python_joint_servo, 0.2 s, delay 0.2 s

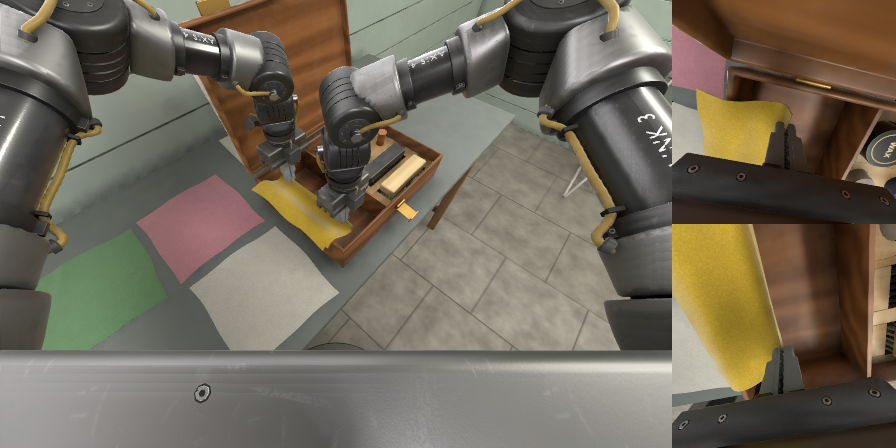R joints 104 0 -114 101 -63 9 144, 461 -14 87, 0 0 -100, 73 -69 0, 2. L joints 106 7 -127 80 -58 21 -150, 591 124 86, 0 0 -100, 72 -69 0, 2. Torso joints 702. Base. Head 0 57. Camera 120 0 584, 54 0 -84, 0 -100 0
right.servo_j([1.824, -0.004, -1.997, 1.770, -1.101, 0.165, 2.515])
right.gripper.move(0.002)
left.servo_j([1.846, 0.125, -2.219, 1.398, -1.011, 0.370, -2.614])
left.gripper.move(0.002)
torso.move(0.702)
base.move(0.000, 0.000, 0.000)
head.move(0.001, 0.999)

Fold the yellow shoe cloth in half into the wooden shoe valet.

right.servo_j([1.771, 0.017, -2.040, 1.721, -1.079, 0.129, 2.445])
left.servo_j([1.782, 0.063, -2.247, 1.274, -0.986, 0.383, -2.649])
left.gripper.move(0.003)
